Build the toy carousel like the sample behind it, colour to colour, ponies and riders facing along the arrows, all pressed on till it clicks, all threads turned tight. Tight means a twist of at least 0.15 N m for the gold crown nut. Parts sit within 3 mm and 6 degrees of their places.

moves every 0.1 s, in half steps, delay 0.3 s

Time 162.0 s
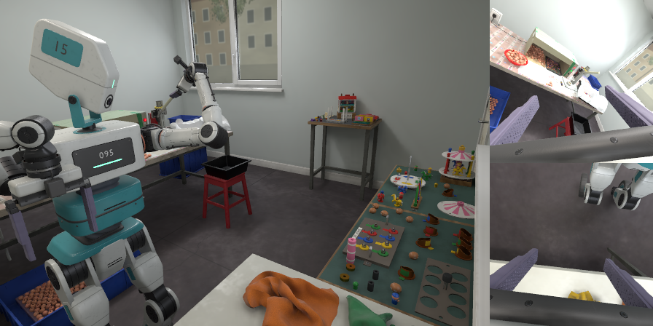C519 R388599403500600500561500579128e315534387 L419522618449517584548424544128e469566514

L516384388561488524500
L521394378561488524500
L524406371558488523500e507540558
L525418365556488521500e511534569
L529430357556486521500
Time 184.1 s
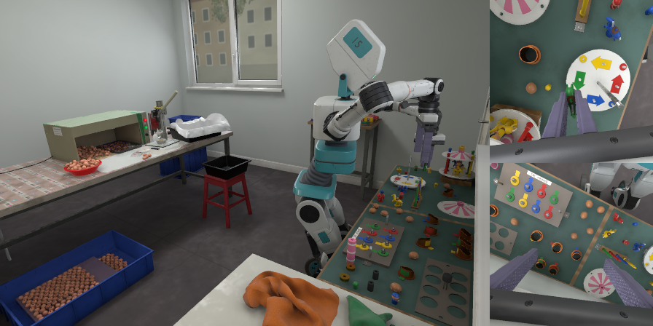C519 R667599531500600500534500594128e602534493 L729646622500600500407500536015e708571694

L499516498
hold
L500500500
hold
L501502502
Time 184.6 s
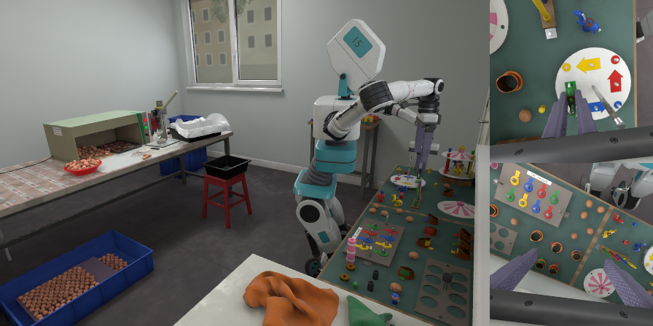C519 R667599531500600500534500594128e602534493 L724657621500600500420500559015e708576693

L501504502
L500510500
L500516500
L500516500
hold
hold
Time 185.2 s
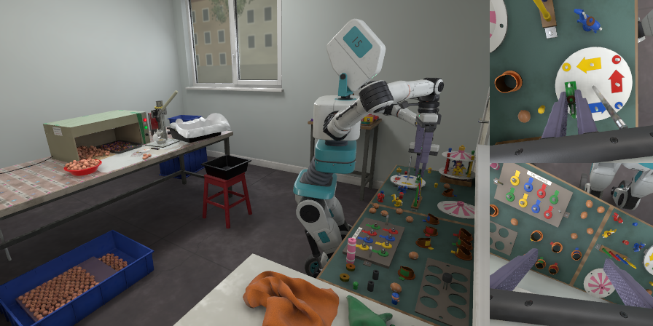C519 R667599531500600500534500594128e602534493 L724658621500600500419500559015e708577693

hold
L500508500
L500518500
L500524500
L498526501
L498528501
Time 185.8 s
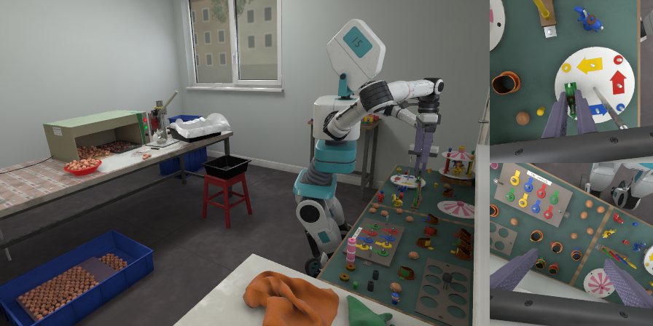C519 R667599531500600500534500594128e602534493 L724661621500600500419500559015e708578693

L498526501
L500518503
L500508503
L498500501
L498494501
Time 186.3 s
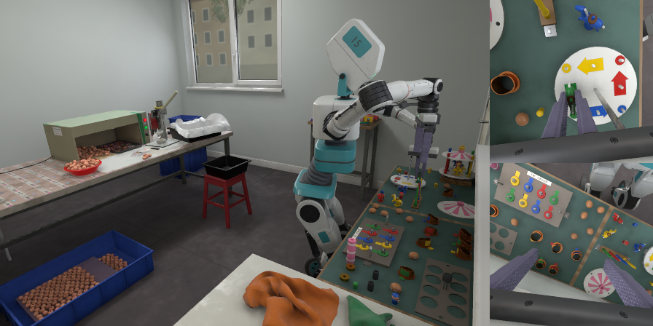C519 R667599531500600500534500594128e602534493 L724661621500600500419500559015e708578692

hold
hold
hold
L500498500
hold
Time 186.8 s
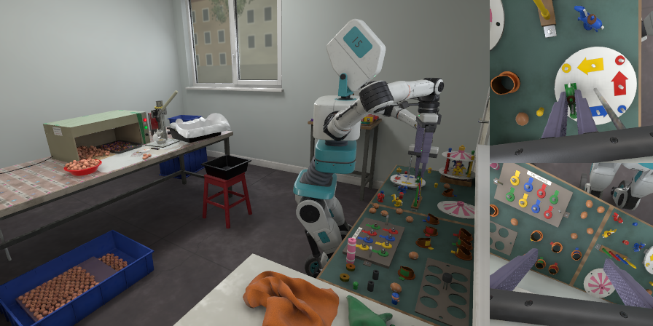C519 R667599531500600500534500594128e602534493 L724661621500600500419500559015e708578693

hold
L500498500
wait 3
L498502501500500500517
L498504501
hold
hold
L500498500
L500492500
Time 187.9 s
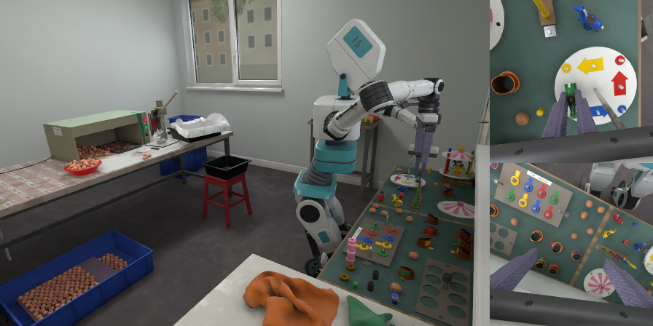C519 R667599531500600500534500594128e602534493 L724661621500600500419500559015e708578693

L500476497
L498460494500496500500
L486444478500482500500
L474436457500466500500
L461460432500450500500
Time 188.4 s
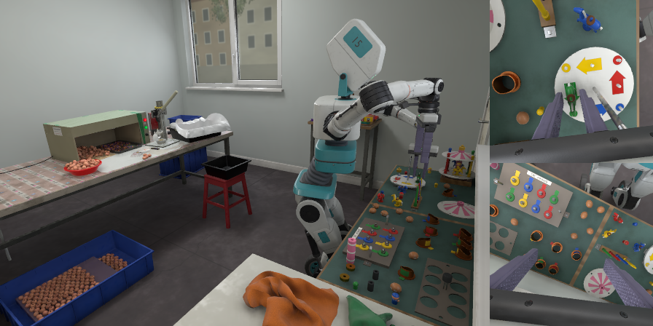C519 R667599531500600500534500594128e602534493 L724658621500600500419500559032e708577693

Re498500501 L449492416500436500500e512492425
L439516418501428502500e510500421
L433524430500426500500
L422524467500436500500
L419520504500450500500
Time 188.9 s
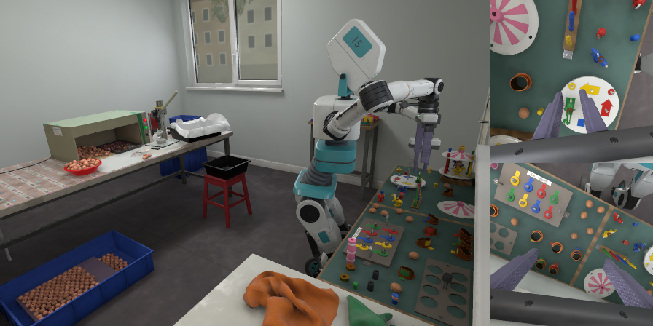C519 R667599531500600500534500594128e602534493 L716648608500600500403500526032e710573682

L436514521497466500500
L459510522498480501500
L479506512
hold
L500500500500500500500
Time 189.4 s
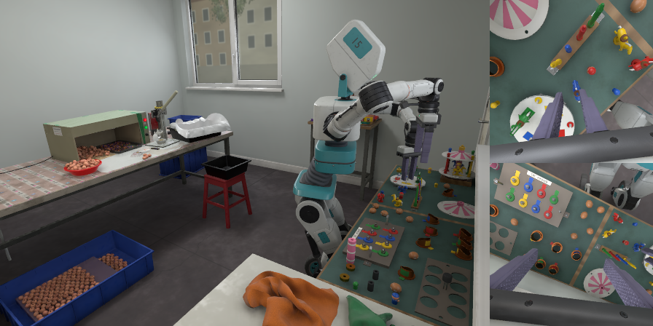C519 R667599531500600500534500594128e602534493 L696653601500600500403500474032e711575674

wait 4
L500502500
hold
L500502500
hold
hold
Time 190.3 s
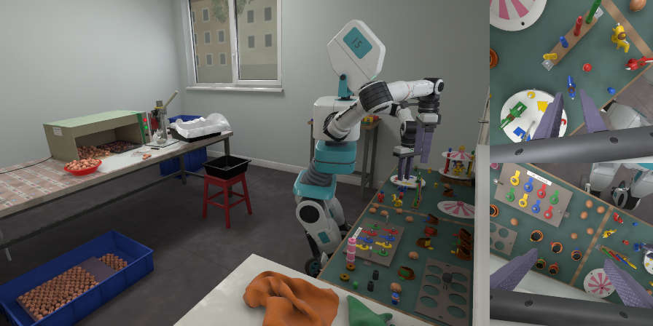C519 R667599531500600500534500594128e602534493 L694654603500600500404500470032e711575675

L500516500
L500534500
L500548500500498500500
L500552500
L498548501
L500538500
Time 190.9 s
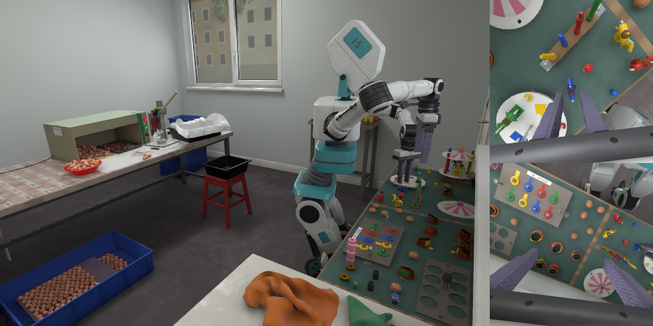C519 R667599531500600500534500594128e602534493 L694659603500600500404500470032e711578675

L502520499
L500506500
hold
hold
L500500500500500500468
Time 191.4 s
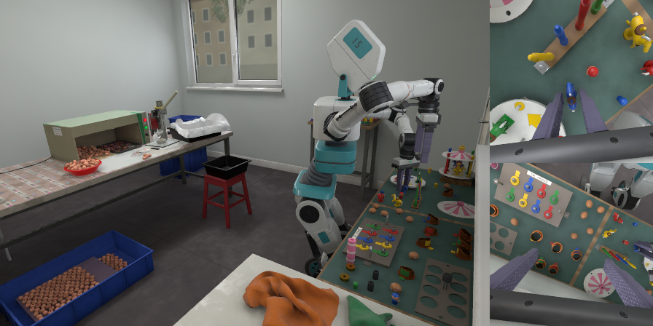C519 R667599531500600500534500594128e602534493 L694669603500600500405500470032e710584674

hold
hold
hold
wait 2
L500488500
L500468500
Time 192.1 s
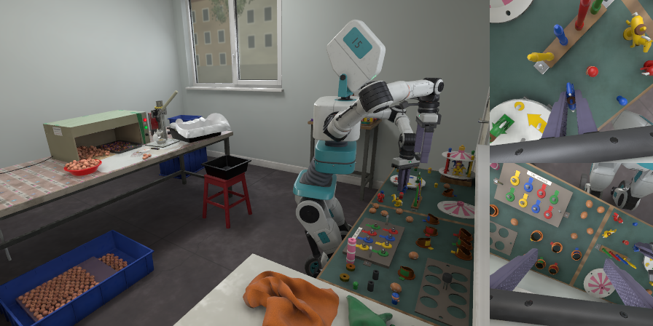C519 R667599531500600500534500594128e602534493 L694669603500600500405500470015e710584674

L502442506500508500500
L504416512500520500500
L507408527500538500500
L510414542501562502500
L513430552501578502500e491456556
L512448555503584500500
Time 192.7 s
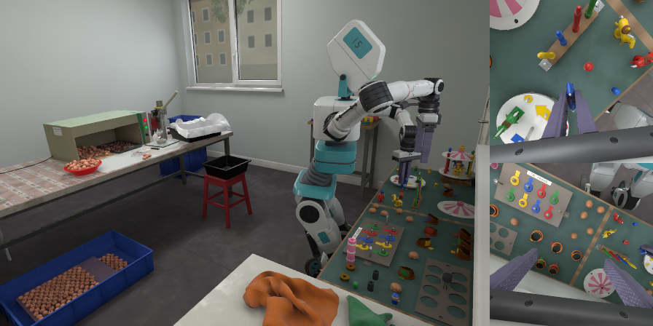C519 R667599531500600500534500594128e602534493 L694657604500600499403500476015e711577677

L514460557502586499500
L514462557500588500500
L515462558501588502500
L514462557503588500500
L517462554502586499500
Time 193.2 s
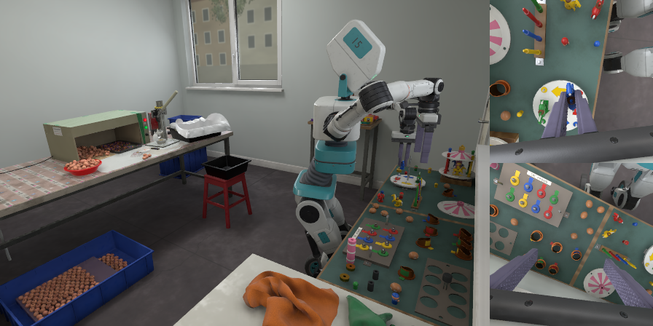C519 R667599530500600500534500594128e602534493 L698639618500600500411500545015e708567692

L518462553500586500500e473486551
L523462550501588502500
L533462543503588500500
L551466530502586499500
L571474513500586500500
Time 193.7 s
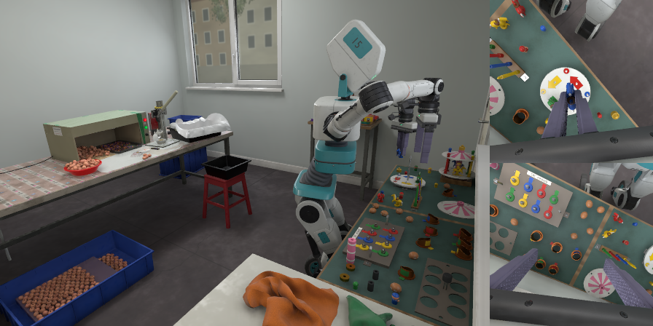C519 R667599531500600500534500594128e602534493 L702628633500600499472501596015e702565708

L570500502500574500500
L552542497502550499500
L532570497500528497500
L516576498e501524502
L504574499499504498500e500522503
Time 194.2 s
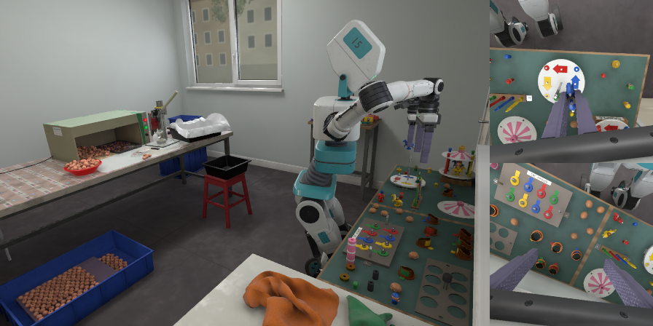C519 R667599531500600500534500594128e602534493 L717621639499600500548501588015e700566711

L500572500e500524503
L500572500
L500572500
L500566500
L500554500
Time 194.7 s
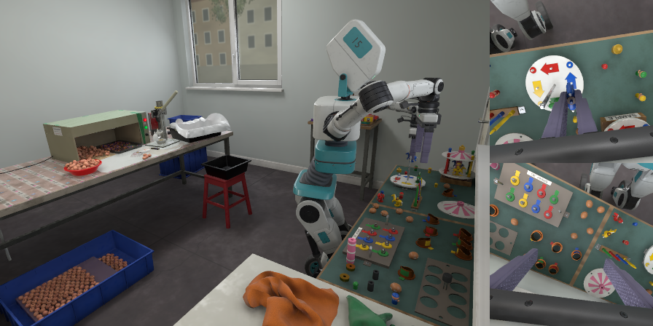C519 R667599531500600500534500594128e602534493 L721641639500600500559500581015e701572711

L500536500
L499516498
L500502500
hold
hold
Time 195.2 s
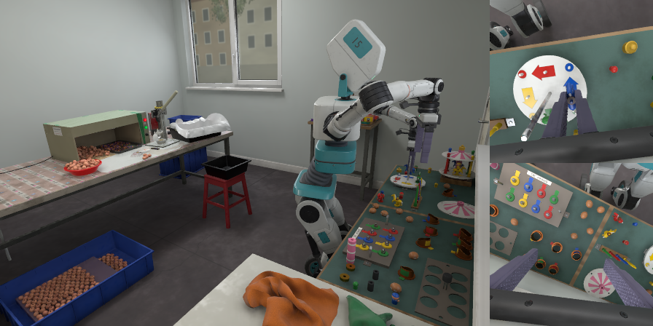C519 R667599531500600500534500594128e602534493 L721657639500600500559500581015e701579710

hold
L500502500
L501506502
L501512502
L500516500
L500512500
hold
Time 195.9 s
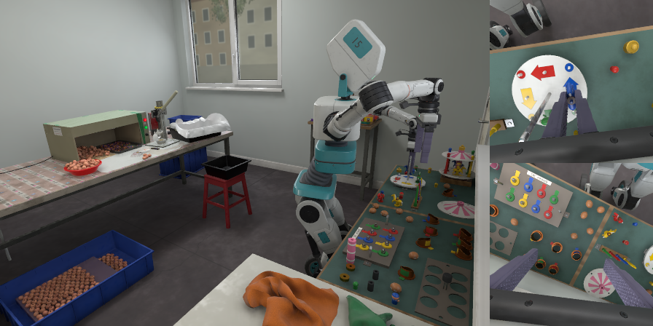C519 R667599531500600500534500594128e602534493 L721658639500600500559500581015e701579710

hold
hold
L500510500
L500518500
L500522500
L500524500
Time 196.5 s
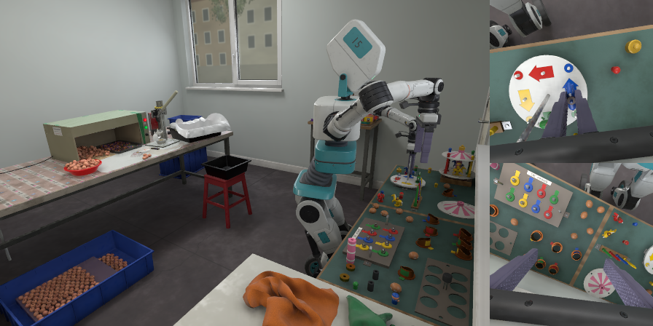C519 R667599531500600500534500594128e602534493 L721660639500600500559500581015e701580710

L498526501
hold
L500514500
L500506500
L500498500
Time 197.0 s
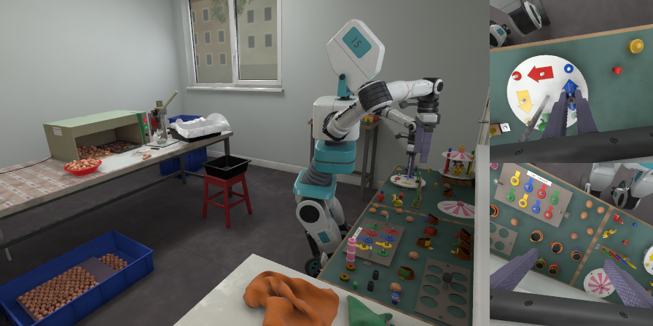C519 R667599531500600500534500594128e602534493 L721662639500600500559500581015e701581710

L500492500
L500490500
hold
L500498500
hold
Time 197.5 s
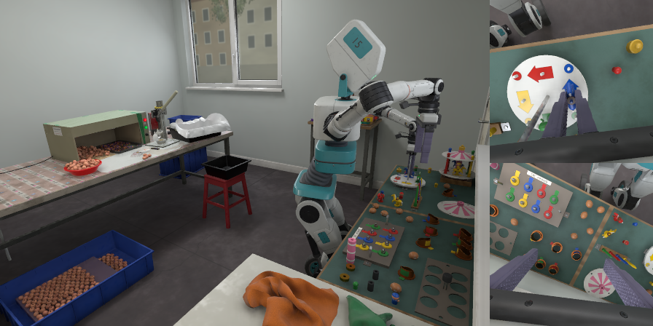C519 R667599531500600500534500594128e602534493 L721661639500600500559500581015e701581710

R500502497 L500500500500502500517
R502508486 L500504500
R506516471 L500506500500500500500
R513526449500502500500
R516534432e492542479 L500502500
R517540421500504500500e493550476 L500500500
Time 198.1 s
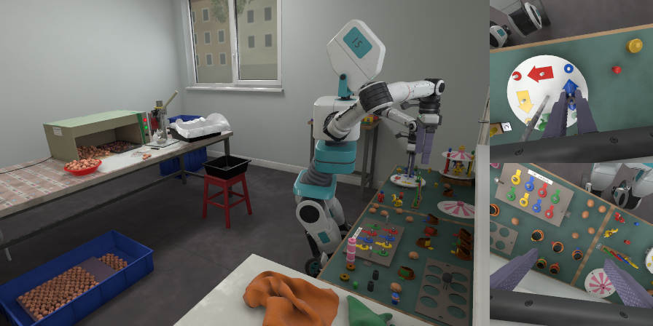C519 R668600528500600500534500594128e602535493 L721661639500600500559500581018e701581710

R518542416 L500492500
R519540420 L500476500
R516536430499502498500e501536487 L500458500
R513528446 L500434500
R508518463497502500500 L499412498e501458504
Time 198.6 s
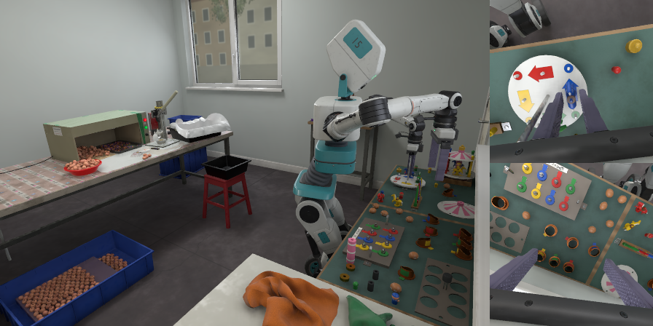C519 R672610509500600501536499593128e600545488 L721660639500600500559500581032e701581710

R504508482 L499400498
R502502496 L497396495500494500500
R500500500500500500500 L485406479501474502500
L470422458501454502500
L460458440500436500500
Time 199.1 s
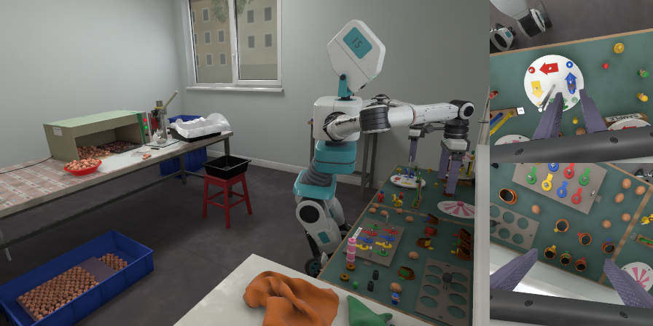C519 R674616498500600500537500593128e600550486 L721638639500600500558500581032e701572711

L452492429500424500500
L449514426501418502500e525488435
L449524426500416500500e523492432
L448526424500416500500e520496432
L448526424498416501500
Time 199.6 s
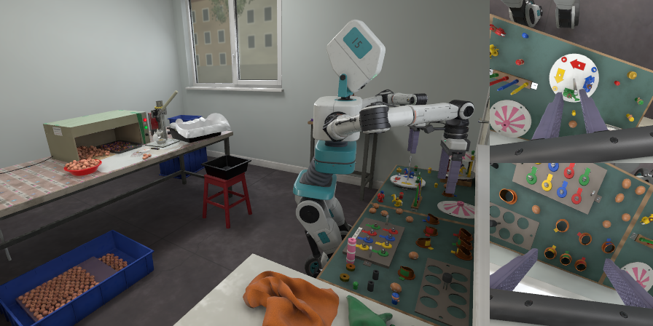C519 R674616498500600500537500593128e600550486 L711625624500600500509500600032e705565701

L449524426498416501500
L449524426497416500500
L449524426499416498500
L448524424500416500500
L448524424498418501500
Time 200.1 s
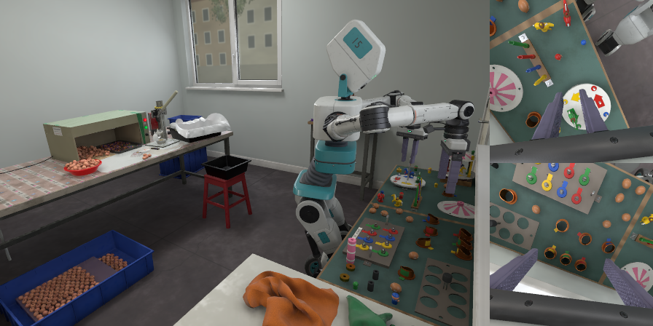C519 R674616498500600500537500593128e600550486 L697632604500600501436499576032e710564680

L449524426497418500500
L449528426499416498500e483502418
L450534427499418498500
L456546435497428500500
L464558447497440500500
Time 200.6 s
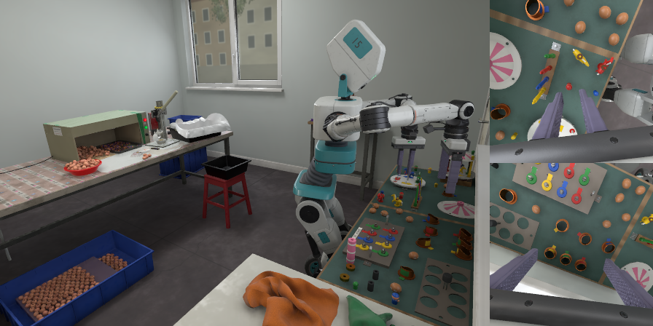C519 R674615498500600500537500593128e600550486 L682639584500600501400500509032e708566656

L480554468498462501500
L490542485498484501500
L498524497
hold
hold
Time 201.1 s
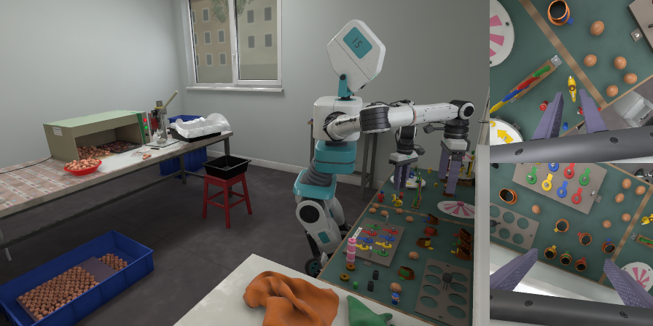C519 R674616498500600500537500593128e600550486 L673652570500600501410500457032e702571638

hold
L501516502
L501534502
L500548500
L500552500
L500546500
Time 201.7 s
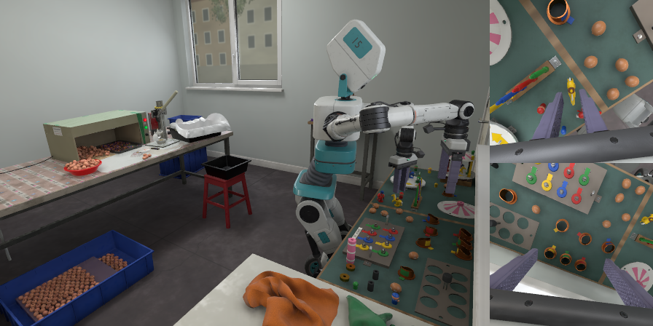C519 R674616498500600500537500593128e600550486 L672655570500600500410500457032e702574638

L500536500
L498520501
L500506500
hold
hold
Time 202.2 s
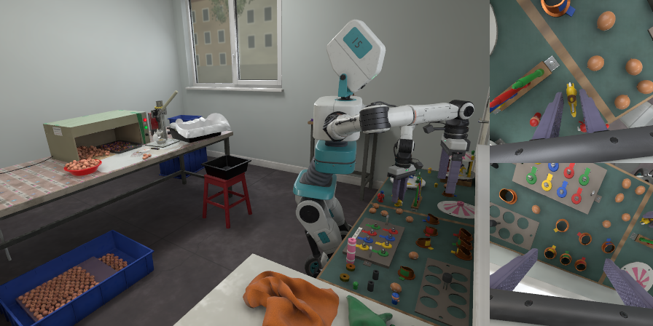C519 R674616498500600500537500593128e600550486 L672668570499600500410500457032e701580637

L500500500500500500468
hold
hold
hold
hold
hold
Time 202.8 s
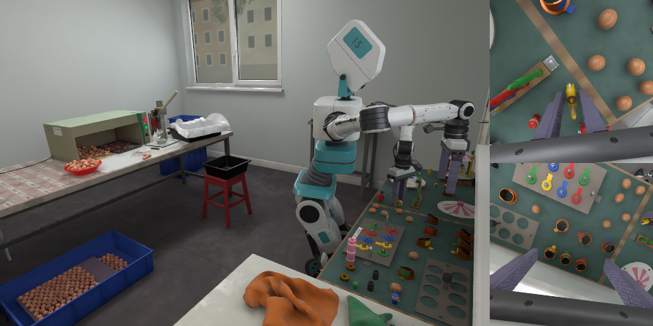C519 R674616498500600500537500593128e600550486 L672669570500600500410500457019e701581637

L500488500
L500470500
L501446502500502500500
L502422506502508499500
L506412518502524499500
L510418537500548500500
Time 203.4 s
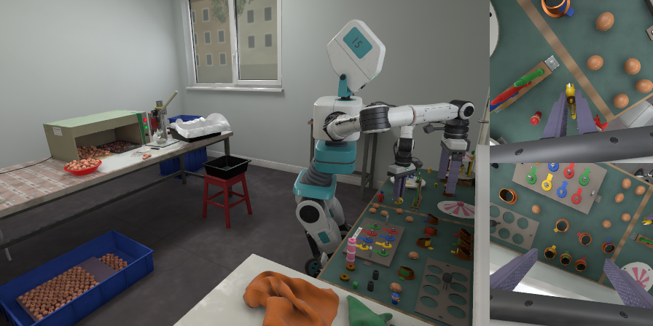C519 R674616498500600500537500593128e600550486 L672664570500600500410500457015e702579637

L517440554501566502500
L520470562501576502500
L520490562503582500500
L521498564502584499500
L519500565500584500500
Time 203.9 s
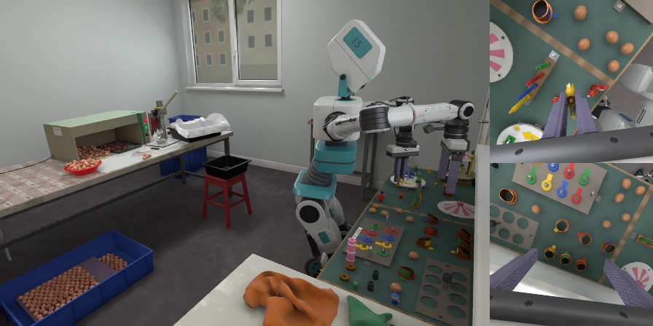C519 R674616498500600500537500593128e600550486 L675644580500600499400500496015e706568646

L519502565501582502500
L519502565503582500500
L519500565503584500500e502496565
L521500564502584499500e499494567
L524500561500584500500e494494568
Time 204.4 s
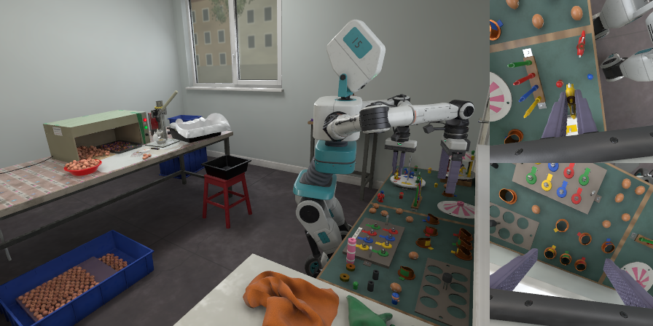C519 R674616498500600500537500593128e600550486 L681644597500600499426500568015e710568664

L531500557501584502500e492498565
L541500550503584500500
L555502539502582499500
L573506526500582500500
L573522516500572500500
